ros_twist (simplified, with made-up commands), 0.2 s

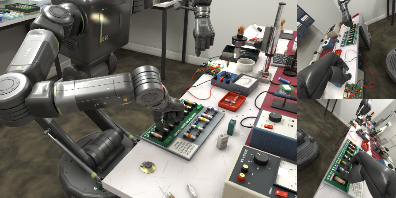R 451 -222 33, 0 0 -100, 8 100 0, 0, tips 15 36 124, 16 56 125, 6 44 67, -10 41 59, -22 40 53. L 391 204 111, 0 0 -100, -51 86 0, 3, tips 15 -34 125, 16 -59 125, 6 -44 74, -10 -40 66, -21 -39 60. Base. Camera 725 -779 516, -43 73 -53, 87 50 -1

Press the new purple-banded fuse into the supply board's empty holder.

right_twist: {linear: {x: -0.002, y: 0.004, z: -0.012}, angular: {x: 0.00, y: 0.00, z: 0.00}}
right_gripper: {position: 0.000}
right_thumb: {thumb_x: 0.004, thumb_y: 0.052, thumb_z: -0.021}
right_index: {index_x: 0.011, index_y: -0.048, index_z: -0.022}
right_middle: {middle_x: 0.000, middle_y: 0.000, middle_z: 0.000}
right_ring: {ring_x: 0.000, ring_y: 0.000, ring_z: 0.000}
right_little: {little_x: 0.000, little_y: 0.000, little_z: 0.000}
left_twist: {linear: {x: 0.000, y: 0.000, z: 0.000}, angular: {x: 0.00, y: 0.00, z: 0.00}}
left_gripper: {position: 0.003}
left_thumb: {thumb_x: 0.000, thumb_y: 0.000, thumb_z: 0.000}
left_index: {index_x: 0.000, index_y: 0.000, index_z: 0.000}
left_middle: {middle_x: 0.000, middle_y: 0.000, middle_z: 0.000}
left_ring: {ring_x: 0.000, ring_y: 0.000, ring_z: 0.000}
left_little: {little_x: 0.000, little_y: 0.000, little_z: 0.000}
cmd_vel: {linear: {x: 0.000, y: 0.000}, angular: {z: 0.00}}
